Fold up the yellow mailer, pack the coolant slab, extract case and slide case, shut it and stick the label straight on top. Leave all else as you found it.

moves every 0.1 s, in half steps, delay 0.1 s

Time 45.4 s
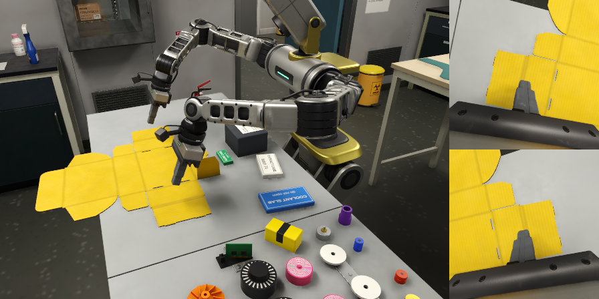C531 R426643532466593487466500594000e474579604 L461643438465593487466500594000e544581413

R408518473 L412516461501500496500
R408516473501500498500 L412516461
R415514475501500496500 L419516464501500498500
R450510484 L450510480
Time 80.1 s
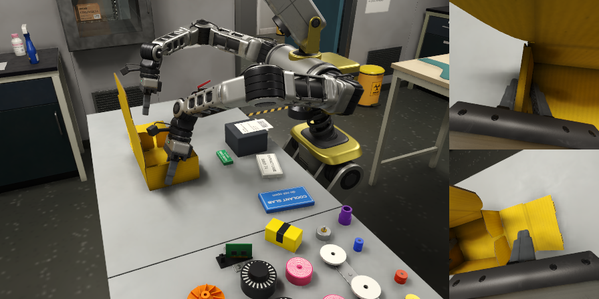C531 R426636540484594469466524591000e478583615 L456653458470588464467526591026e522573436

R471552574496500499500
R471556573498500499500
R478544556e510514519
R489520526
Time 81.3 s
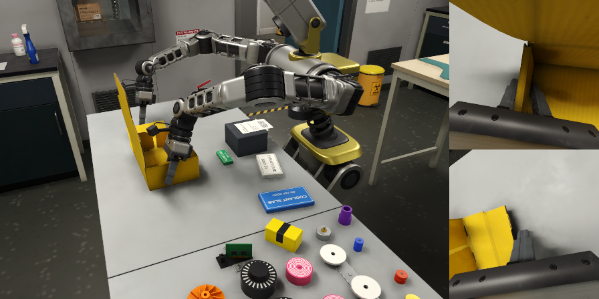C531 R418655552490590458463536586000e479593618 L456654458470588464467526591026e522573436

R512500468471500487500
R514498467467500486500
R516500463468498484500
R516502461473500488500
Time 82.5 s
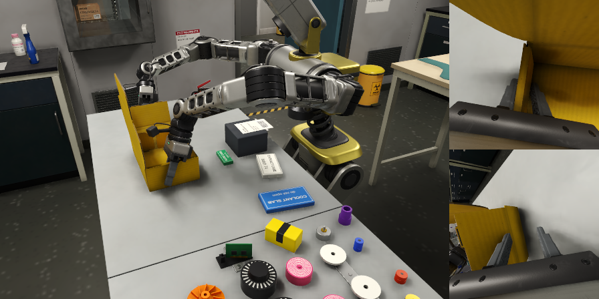C531 R428642527503569427472570565049e478597617 L456654457470588464467526591026e522573436

R521474448e489478479
R522478446498500499506
R522488444
R520496450502500501500
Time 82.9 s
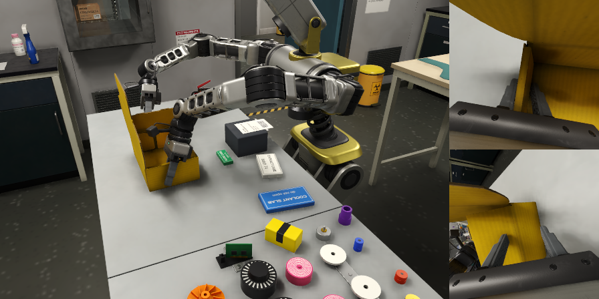C531 R433637517503568427472571565062e476594614 L456654457470588464467526591026e522573436

R517504459504500501500
R513512471511500506500
R505516485520502514500
R503516492525504518496
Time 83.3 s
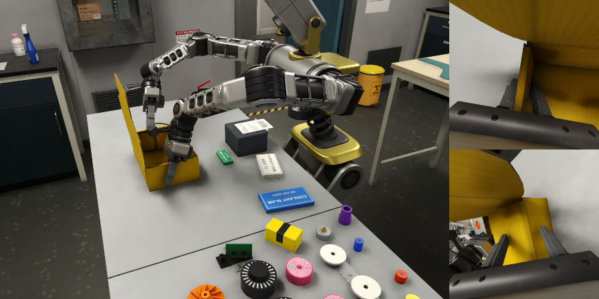C531 R436638509499574433469563571062e474589607 L456654457470588464467526591026e522573436

R501516498528504517500
R499518497530502517493
R498518499531502520500
R497518501529504519496e499456461
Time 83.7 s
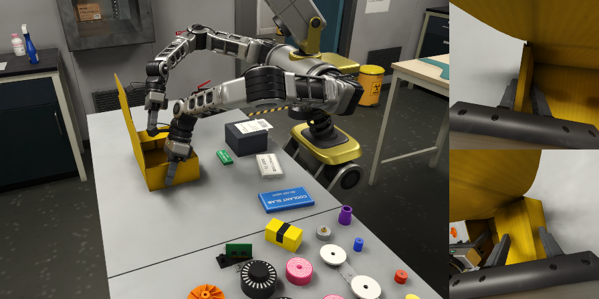C531 R437641508486586450463542583055e473581601 L456654457470588464467526591026e522573436

R497518501527504518500
R497520503527502520496
R497522503529502521500
R497528503529502519493
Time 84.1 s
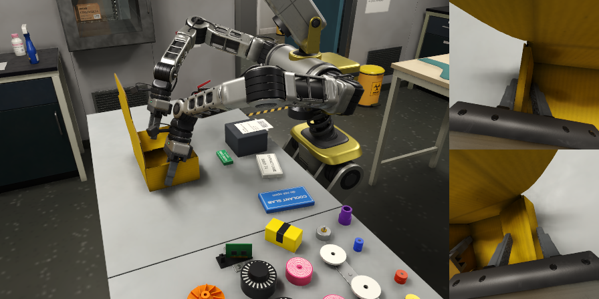C531 R436644509471591469461518590047e473573591 L456654457470588464467526591026e522573436

R496538505527500518500
R495536509520500516490
R493526512510500508486
R493514514504500501484
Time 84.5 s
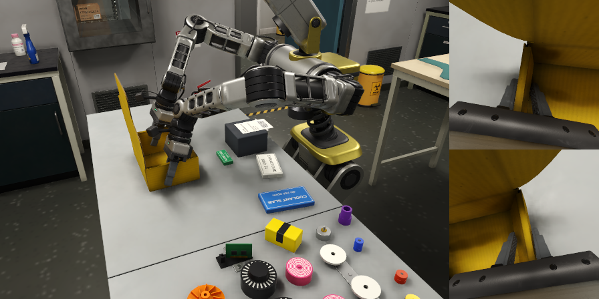C531 R436650510461590482460501592027e472571584 L456654457470588464467526591026e522573436

R492510516
R494510511503500499492
R494510511503500499493
R495508507504500499511
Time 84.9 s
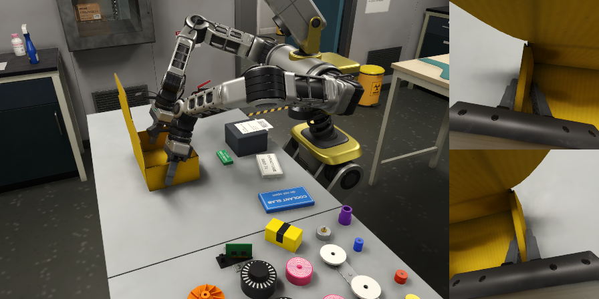C531 R435650512460590483460500592009e472572586 L456654457470588464467526591026e522573436

R494508511512500502500
R493508512519500505517
R492510516526500510500
R492512516532500512518
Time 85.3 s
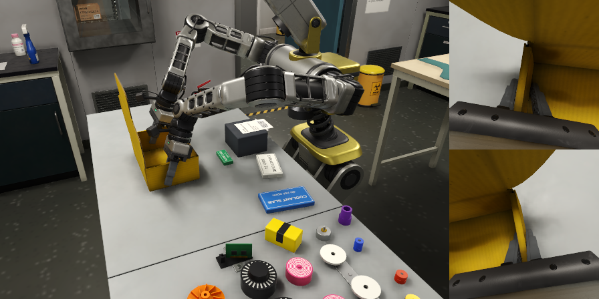C531 R434651514457590491460490591026e473571583 L456654457470588464467526591026e522573436

R494506504528500510500
R496504505521502508500 L504508501499498504500
R496508505511502504500 L514496509499490504500
R496508505 L516492508499490504500
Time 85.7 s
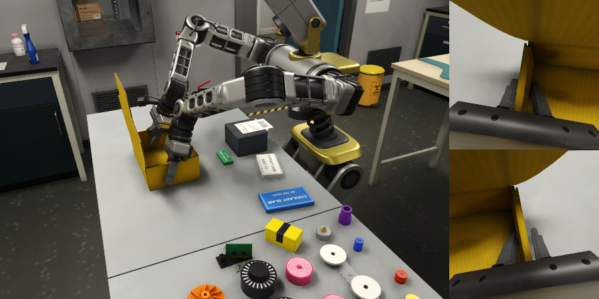C531 R434652515452588504461475589028e473570575 L457653458471588463464525590026e522573436

R497504508 L510494502
L504498495499498504500
R498504506 L501502496
R498510506 L499506496
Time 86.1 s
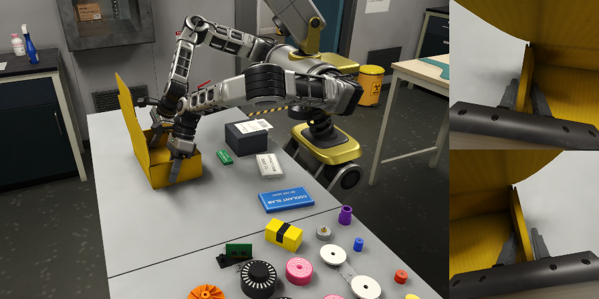C531 R434652515452587504461474589028e473570575 L458653459470588462461525589027e523572436

R498514506e493518506 L499512496
R496518505e490526509 L500516494498500499500
R494522504e491526507 L498522493
R493526506e492524504 L498528493
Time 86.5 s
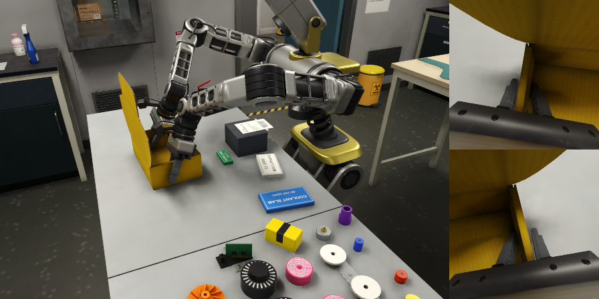C531 R434653515452588504461475589028e472573576 L458653459470588463462525589027e522573436

R492532505e495520502 L497532490
R492534505 L497534490
R490534505 L495536490
R490536505 L495536490
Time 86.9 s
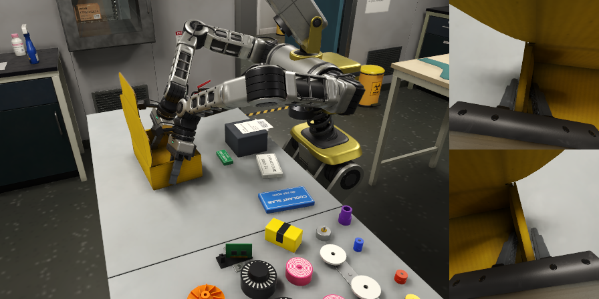C531 R434654515453588505461475589028e471575576 L459654459472589464462524589026e522574436

L493536489
L493536489
hold
R489534502
hold
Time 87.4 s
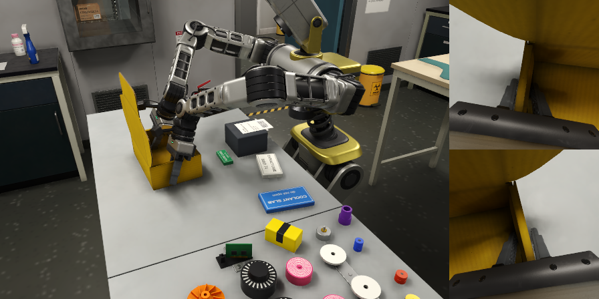C531 R434654515454589505461475588028e471575576 L459654459473589464462524589026e522574436

hold
R494508500494496504500 L502498501501494509517
R499480496490492503516 L509460510508490514500
R500454494483494500500 L506422513515494518500e539454474
R503434492478496496500 L507404511521498518500e551454465
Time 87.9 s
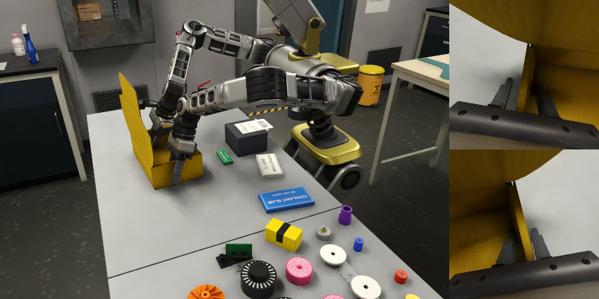C531 R434652515455590500458479588044e472573581 L460649460470590468457518589043e527569432

R502434494481498495500 L515418501520500514500e556466459
R502438494483498494500 L529440489516500508540
R502442501484498492500 L555466478511500504540
R500450511488496491496 L576492468506502500530
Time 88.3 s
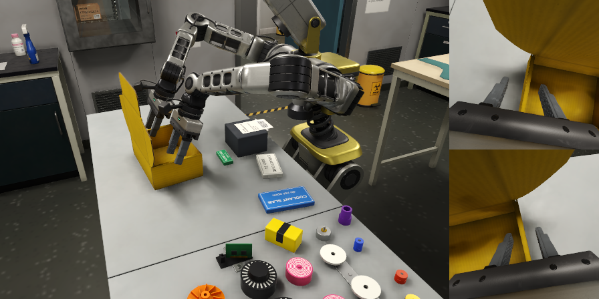C531 R435639514459590488456492589044e473569588 L464633460463591479456502590074e536564425

R499468527495490492500 L589508466503504492500
R494484545499484491500 L594516470504504484500
R494494557503480491500 L599520474505506481500e569514463
R493496561505478491500 L600524477506508477500e570518466
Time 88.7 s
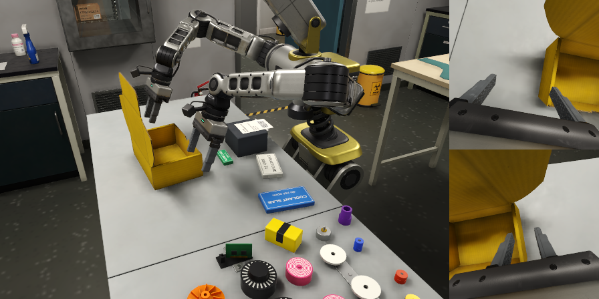C531 R434631522468593480448500585040e476570601 L485634452468594485459501591104e556566412

R494498562505478491500 L600524477507508475500e569526468
R494500564503478491500 L600524477509508476500e572532471
R492500563503478491500 L602524478509510476500e575540474
R493498561503478492500 L601524479509510476500e575556476
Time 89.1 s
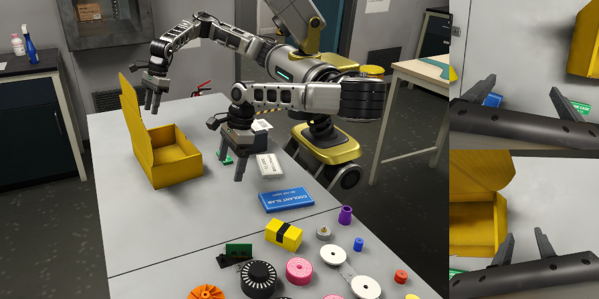C531 R433630536478595478434502575040e479574612 L508639447484598492465502594104e573573405

R494498562503478492500 L600524477509510476500e576560483
R494498564503478492500 L600524477509508476500e581562489
R492498563503478492500 L602522478509508476500e582566498
R494498557503480492500 L595520479508510477500e577562505
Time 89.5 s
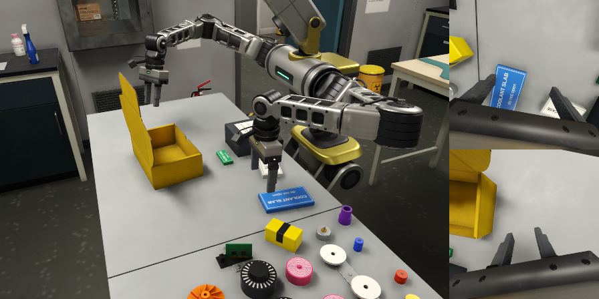C531 R431629550487596477422505563040e483577620 L530644442501600500472501596104e592588403

R498500535502488494500 L558514487505506485500
R498502512501496498500 L519506494
R497502501
hold
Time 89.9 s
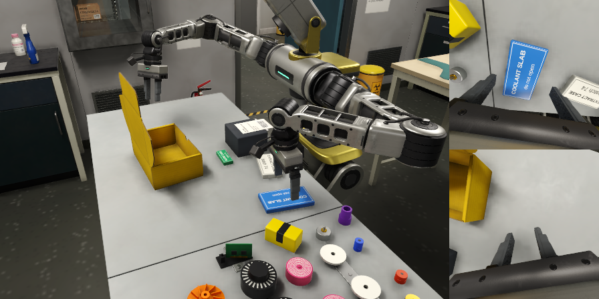C531 R431629556492597477418507556040e484578622 L540646440509600503476499597104e598593403

hold
hold
L501500498
hold
L501500498
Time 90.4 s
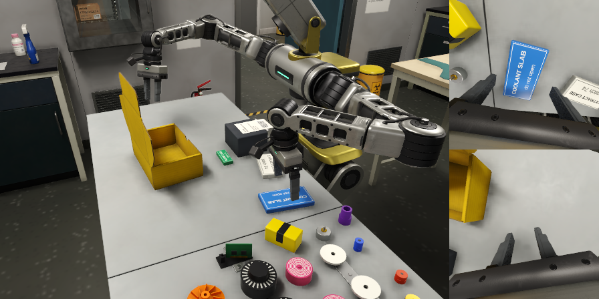C531 R431629556492597477418507557040e484578622 L540646440510599503476500597104e598593403

hold
hold
L491522497499500502500
L483546494498502506500
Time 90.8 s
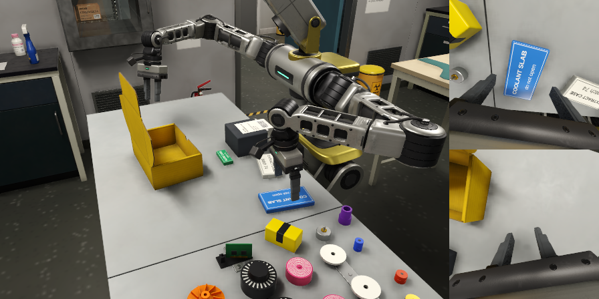C531 R431629556492597477418507557040e484578622 L540648439509600503476500597104e598593403

L480554491498502506500
L482548491498502506500
L489528496
L496508499499500502500
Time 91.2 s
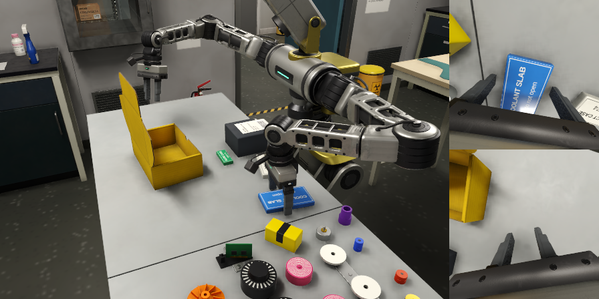C531 R431629556492597477418506557040e484578622 L536657438506600501477500597104e595593403

hold
L500500500499500502468
hold
hold
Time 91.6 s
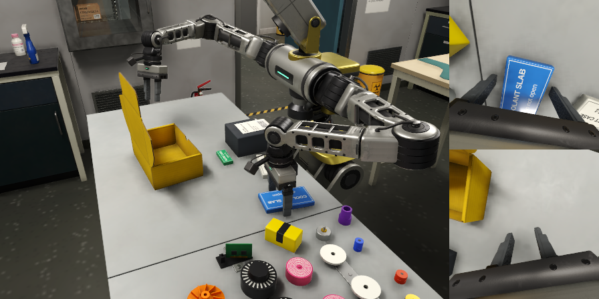C531 R431629556492597477418507557040e484578622 L536657438505600501477500597086e596593403

hold
hold
L500500500500500500496
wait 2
L485468512
L470438525500504500500
L453438540500508500500
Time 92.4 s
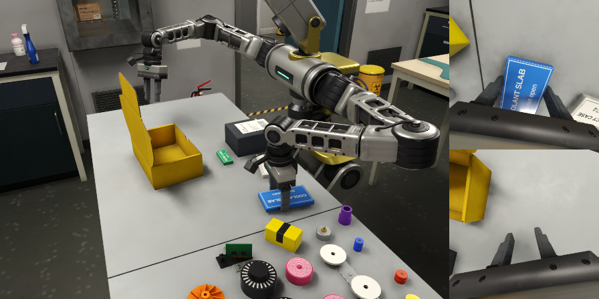C531 R431629556492597477418506557040e484578622 L534653440504600501478500597075e591590402

L438452552502508501500
L429462559502510501500
L429466561500512500500
L428466563500510500500
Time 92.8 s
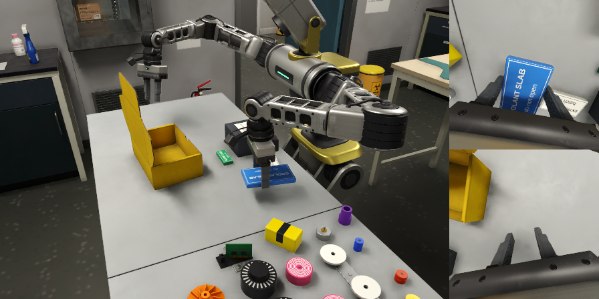C531 R431629556492597477418506557040e484578622 L520642451505600501485500599075e568578404

L426466562502510501500
L427466561502512501500
L427468559500514500500e419468547
L426476556499522502500e423474553
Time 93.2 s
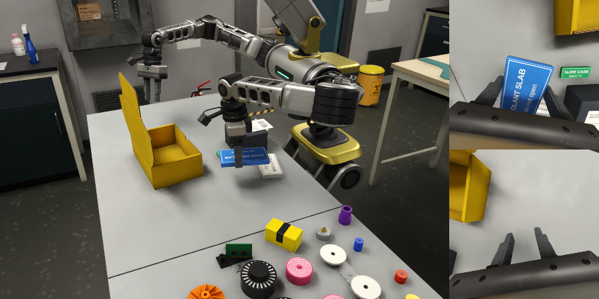C531 R431629556492597477418506557040e484578622 L506636464505600501492500600075e552572411

L425482549499530502500
L425490543502540501500
L424496538502548501500
L425500536499552502500
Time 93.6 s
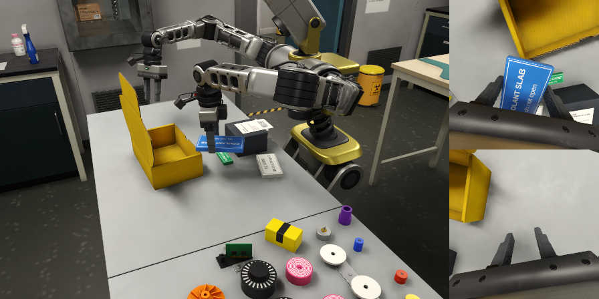C531 R431629556492597477418506557040e484578622 L487632476505600500520499598075e532570426

L425500536499552502500
L425498536499552502500
L423500536500552500500
L422500538500552500500
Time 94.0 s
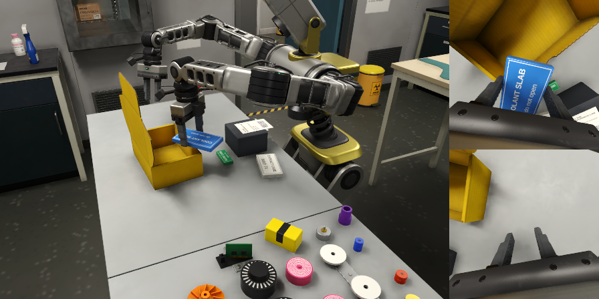C531 R431629556492597477418506557040e484578622 L470632485504600498557500582075e520574439

L423498536499552502500
L425498536497552501500
L430500534498550499500
L456500520500530500500
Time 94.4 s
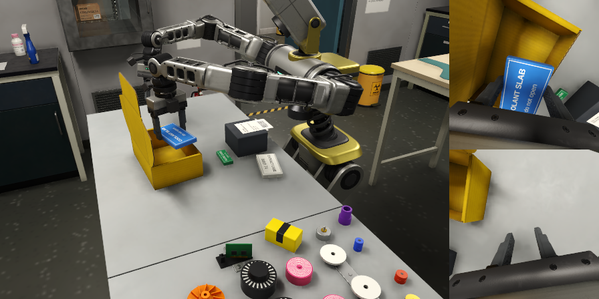C531 R431629556492597477418506557040e484578622 L453632494503600496585499553075e511578458

L486500503499510502500
hold
hold
L498526499
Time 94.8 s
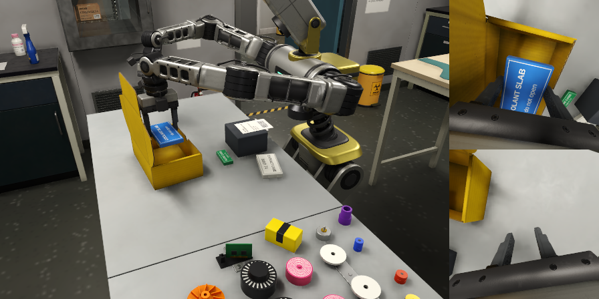C531 R431629556492597477418506557040e484578622 L450632495502600496589500545075e510579460

L497552501
L500564500
L500562500
L500562500
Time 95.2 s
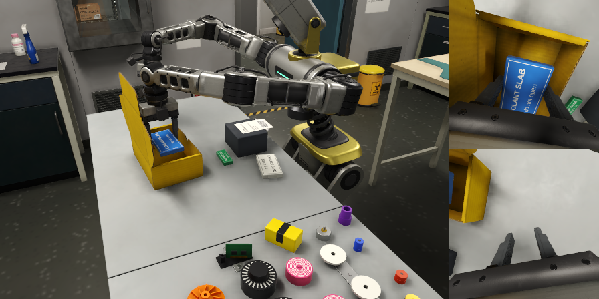C531 R431629556492597477418507557040e484578622 L450643495503600495589500546075e509585459

L500560500
L502550501
L500536500500500500513
L500520500
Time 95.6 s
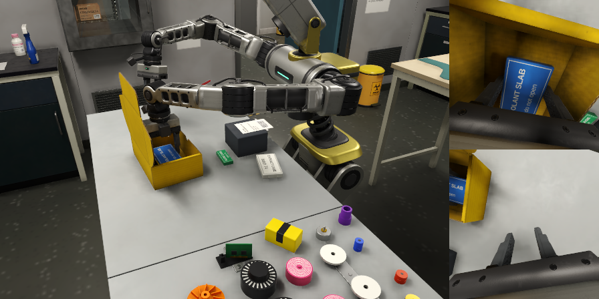C531 R431629556492597477418507557040e484578622 L450655495503600495589500546075e508591459

hold
hold
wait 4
L500498500
hold
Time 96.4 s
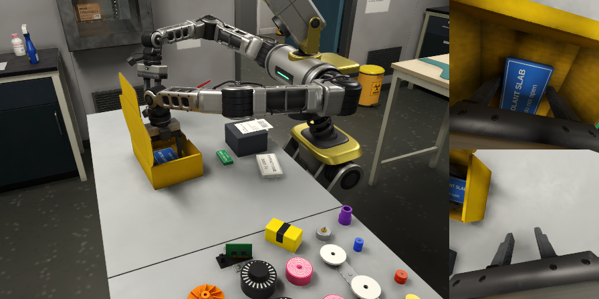C531 R431629556492597477418507557040e484578622 L450657495503600495589500546088e508591459

hold
hold
R537502473502492501540 L500464500
R575502446506486500540e499482491 L500428500
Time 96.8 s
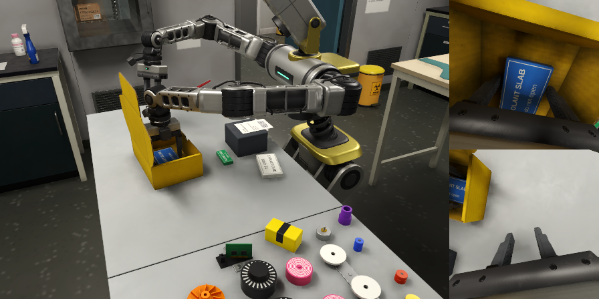C531 R434630554492597477417506555055e484578622 L449654495503600495589500546088e508590459

R589500437508484501536e495476483 L503414499
R589502437506484500500e493480478 L503418497500498500500
R587502438506484500500e489480471 L505426493500496500500
R587502438506484500500e486478463 L512438483501490503460
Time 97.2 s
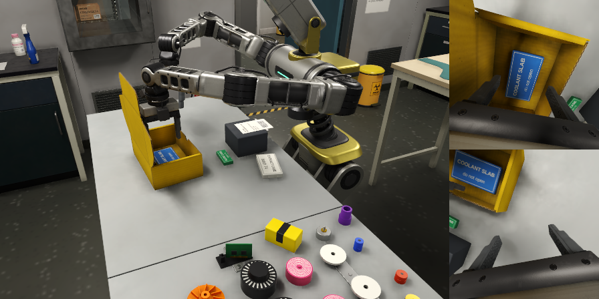C531 R451630541494598482411503546091e483574619 L450638495502600496589500546088e510583459

R587502438506484502500e485476454 L526460465502482505460
R587502438506484500500e486474446 L536480447504474506464e534472423
R587500438504482499500e485474435 L542492439506470507500
R587502438504482499500e487472429 L547498436505468508500
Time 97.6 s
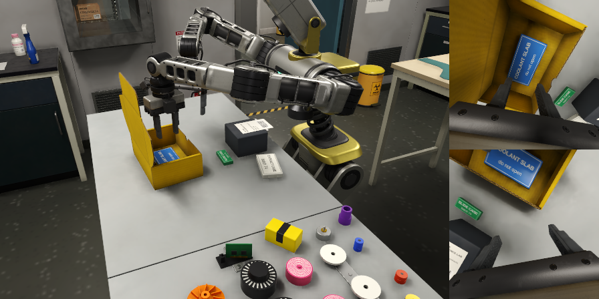C531 R470630527495599486406500534091e479568608 L456630486499600498580502560040e515576448

R587502438507484498500 L548500432505466508500
R587502438507484498500 L548500432505466508500
R587502438504484499500 L547500434505468508500
R586502440504484499500 L547498434506468507500
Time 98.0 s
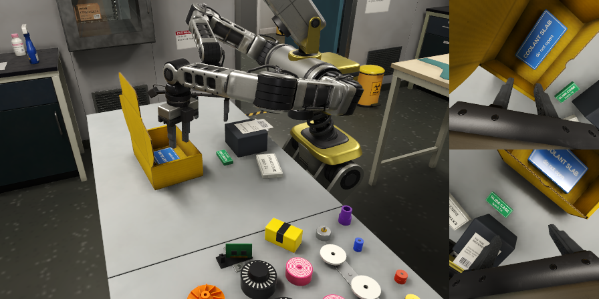C531 R492631511497599490402499520091e477561585 L468630469491600501559504580040e531573425

R587502438505484498500 L547500434507466505500
R587504438505484498500e519484401 L548500432507466505500
R583510441504484499500 L546498432508468507500
R581520442504482499500 L547498434508468507500
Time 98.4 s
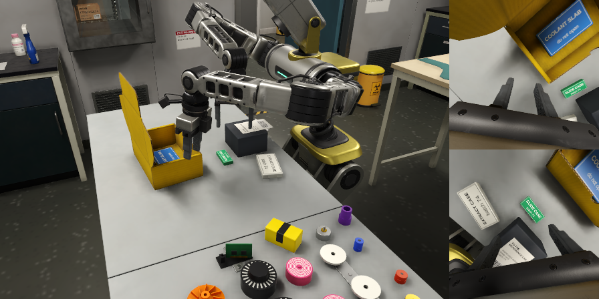C531 R509631499498600494400499509091e479558568 L477629456486599504540502592040e543574415

R578536443505482498500 L547500434509468505500
R575548446505484498500 L546500434511468506500
R572554448504484499500 L546500432511468506500
R567554452504484499500 L544498437509470505500e577516481
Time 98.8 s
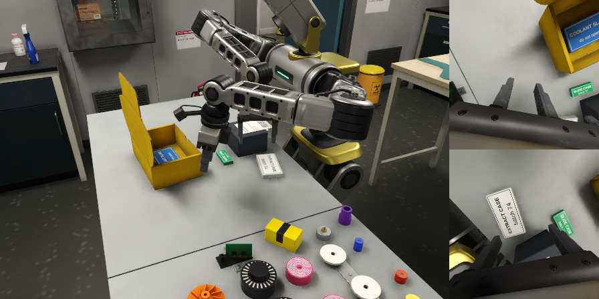C531 R526640487499600499400499496091e486561546 L488629441479598507515496599040e561579406

R540534472 L526500463503482503500
R512510491 L508500490500494500500
hold
hold
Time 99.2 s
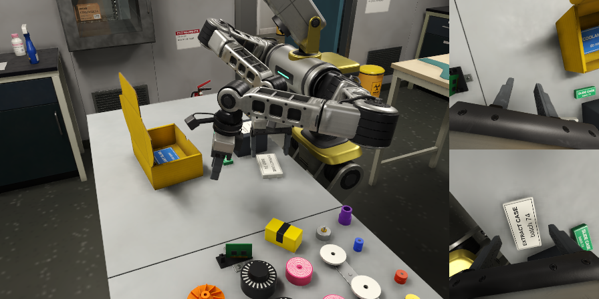C531 R533646482500600500400500491091e492566535 L492629434477597507504494600040e572581403

R500522500
R499544502
R499552502
R498546499
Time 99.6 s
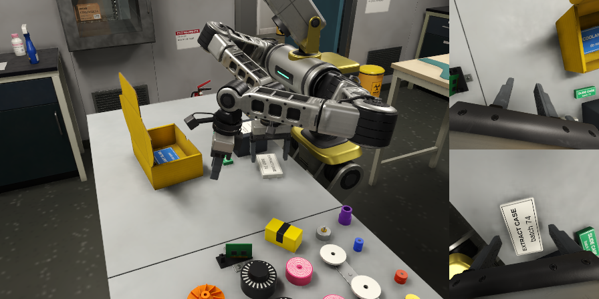C531 R533652482500600500400500491091e492568533 L492629434477597507504494600040e572581403

R498528499
hold
hold
R500500500500500500468
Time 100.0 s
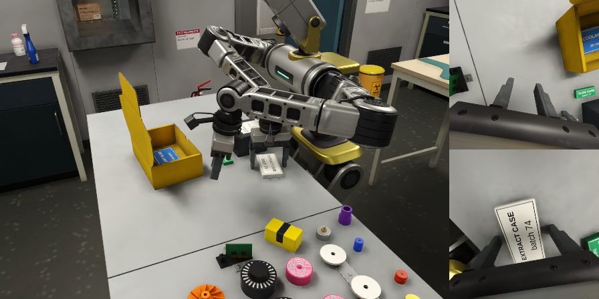C531 R533658482500600500400500491091e492571532 L492629434477597507504494600040e572581403

hold
hold
hold
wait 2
R483464494501496498500
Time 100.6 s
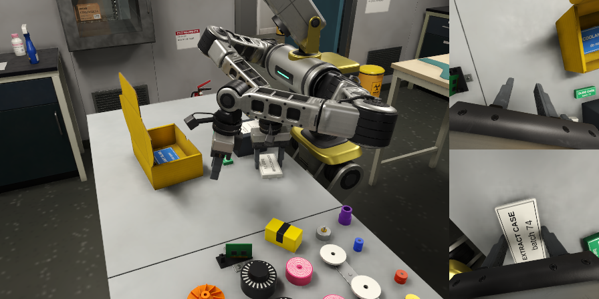C531 R533658482500600500400500491062e492571532 L492629434477597507504494600040e572581403

R460430487501494498500
R434428482500490500500
R419442477500488500500
R410450473500486500500
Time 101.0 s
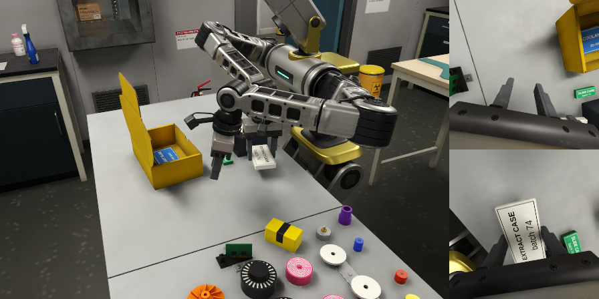C531 R522645479500600500401500485062e487568539 L492629434477597507504494600040e572581403

R407454475500486500500
R406458478500486500500
R403462486500486500500
R401474502499486502500
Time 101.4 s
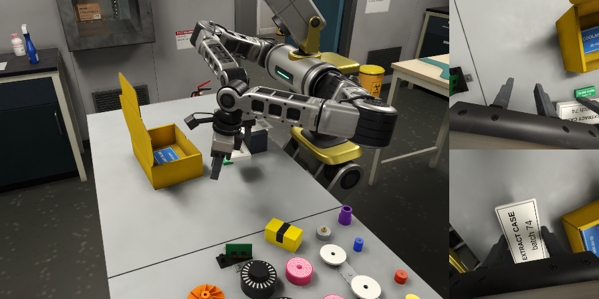C531 R501635474501600500403501474062e483569543 L492629434477597507504494600040e572581403

R401486521499486502500
R400494534500488500500
R400498540500488500500e478506543
R399500542499488502500
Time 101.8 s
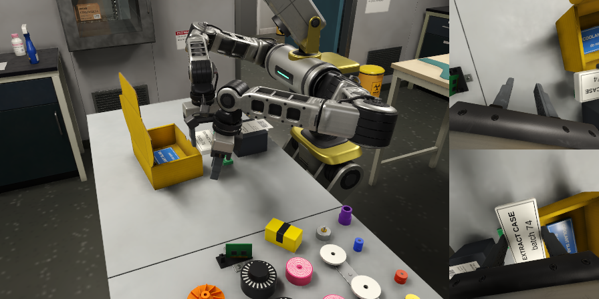C531 R479632479501600500406501465062e478571552 L492629434477597507504494600040e572581403

R400500540499488502500
R399502542500488500500 L500500500
R405500538500488500500
R442500524
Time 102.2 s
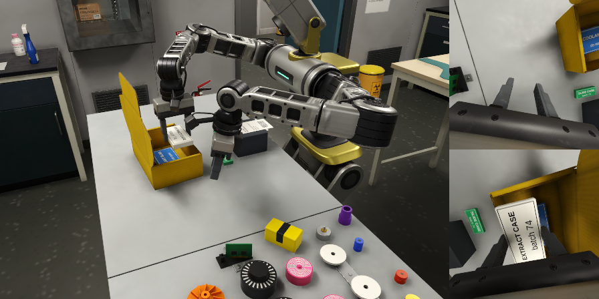C531 R457632489501600500410500456062e474575559 L492629434477597507504494600040e572581403

hold
R500498500
hold
hold
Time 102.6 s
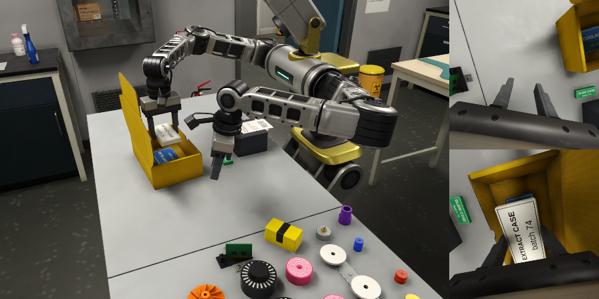C531 R452632491500600500411500455062e474575559 L492629434477597507504494600040e572581403

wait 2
R503500499
hold
R501498498
hold
